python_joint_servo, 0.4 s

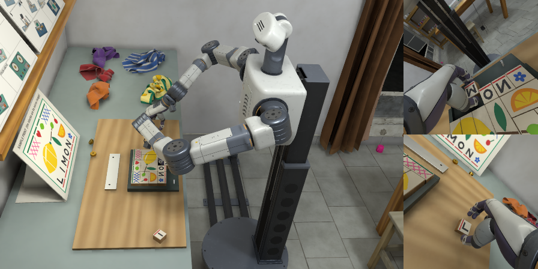R joints 48 65 -75 122 26 -64 72, 480 -261 858, 0 0 -100, 100 -5 0, 51, tips 15 14 124, 24 80 126, 6 80 126, -10 40 66, -21 39 60. L joints 71 8 -95 74 108 -93 -114, 416 -18 848, 0 0 -100, 100 0 0, 30, tips 15 -24 124, 23 -70 125, 7 -70 125, -10 -43 56, -22 -42 51. Torso joints 728. Base. Camera 471 1316 2029, -11 -79 -61, -99 8 7
right.servo_j([0.830, 1.133, -1.314, 2.132, 0.461, -1.113, 1.261])
right.gripper.move(0.051)
right.move_thumb(0.015, 0.014, 0.124)
right.move_index(0.024, 0.080, 0.126)
right.move_middle(0.006, 0.080, 0.126)
right.move_ring(-0.010, 0.040, 0.066)
right.move_little(-0.021, 0.039, 0.060)
left.servo_j([1.236, 0.135, -1.654, 1.294, 1.877, -1.617, -1.993])
left.gripper.move(0.030)
left.move_thumb(0.015, -0.024, 0.124)
left.move_index(0.023, -0.070, 0.125)
left.move_middle(0.007, -0.070, 0.125)
left.move_ring(-0.010, -0.043, 0.056)
left.move_little(-0.022, -0.042, 0.051)
torso.move(0.728)
base.move(0.000, 0.000, 0.000)

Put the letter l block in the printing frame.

right.move_thumb(0.015, 0.013, 0.124)
right.move_ring(-0.010, 0.041, 0.066)
left.servo_j([1.232, 0.139, -1.656, 1.295, 1.872, -1.615, -1.997])
left.gripper.move(0.016)
left.move_thumb(0.016, -0.040, 0.120)
left.move_index(0.022, -0.061, 0.123)
left.move_middle(0.006, -0.062, 0.122)
